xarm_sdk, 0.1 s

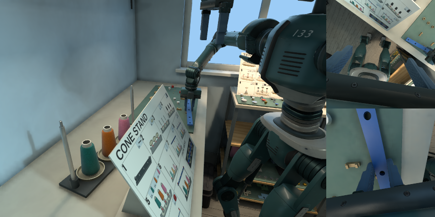R 269 -393 847, 0 -1 -100, -97 25 0, 26. L 352 -9 1257, 0 0 -100, 0 -100 0, 110. Base. Camera 581 539 1295, -15 -89 -42, -99 16 3
right.set_servo_cartesian([269.2, -393.3, 847.4, -179.7, -0.7, -104.4])
right.set_gripper_position(199)
left.set_servo_cartesian([352.1, -8.9, 1257.1, 180.0, 0.0, 0.0])
left.set_gripper_position(850)
base.move(0.0, 0.0, 0.0)

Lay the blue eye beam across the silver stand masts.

right.set_servo_cartesian([272.2, -395.3, 880.7, -179.7, -0.7, -104.4])
right.set_gripper_position(114)
left.set_servo_cartesian([352.0, -8.8, 1257.2, 180.0, 0.0, 0.0])
base.move(0.0, 0.2, 0.0)
